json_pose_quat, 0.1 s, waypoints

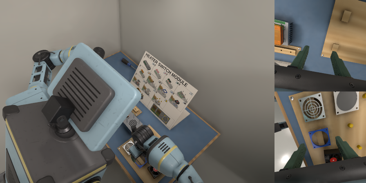R 348 -142 71, 0 1 -100, 100 0 0, 75. L 445 354 127, 1 -1 -100, 2 100 -1, 55. Base. Camera 90 -377 973, 43 48 -76, 77 -64 4
{"right": {"position": [0.348, -0.142, 0.071], "rotation": [0.002, -0.707, -0.707, -0.005], "gripper": 0.075}, "left": {"position": [0.445, 0.354, 0.127], "rotation": [0.003, 0.008, 1.000, -0.003], "gripper": 0.055}, "base": [0.000, 0.000, 0.000]}

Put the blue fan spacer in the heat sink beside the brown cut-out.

{"right": {"position": [0.343, -0.150, 0.052], "rotation": [0.002, -0.707, -0.707, -0.006]}, "left": {"position": [0.445, 0.355, 0.126], "rotation": [0.000, 0.010, 1.000, 0.000]}}
